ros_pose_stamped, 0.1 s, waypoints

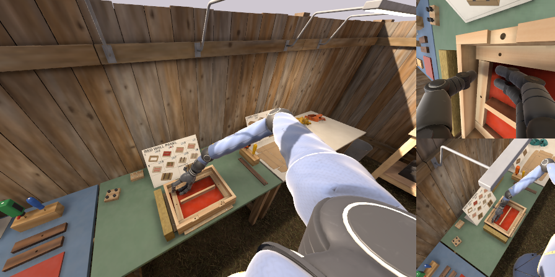R 719 -118 63, 9 63 -77, -2 -77 -64, 37, tips 0 -30 176, 15 30 178, -15 30 178. Base. Camera 135 -48 927, 71 -37 -60, -47 -88 0
pose: {position: {x: 0.7186, y: -0.1181, z: 0.0627}, orientation: {x: -0.940, y: 0.022, z: -0.038, w: 0.338}}
gripper: {position: 0.0375}
thumb: {thumb_x: 0.0000, thumb_y: -0.0303, thumb_z: 0.1761}
index: {index_x: 0.0152, index_y: 0.0297, index_z: 0.1778}
middle: {middle_x: -0.0152, middle_y: 0.0297, middle_z: 0.1779}
base: {forward: 0.0000, left: 0.0000, turn_left: 0.000}

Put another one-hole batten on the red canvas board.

pose: {position: {x: 0.7186, y: -0.1233, z: 0.0632}, orientation: {x: -0.940, y: 0.020, z: -0.041, w: 0.339}}
gripper: {position: 0.0377}
thumb: {thumb_x: 0.0000, thumb_y: -0.0308, thumb_z: 0.1760}
index: {index_x: 0.0152, index_y: 0.0299, index_z: 0.1778}
middle: {middle_x: -0.0152, middle_y: 0.0298, middle_z: 0.1778}
base: {forward: 0.0000, left: 0.0000, turn_left: 0.001}
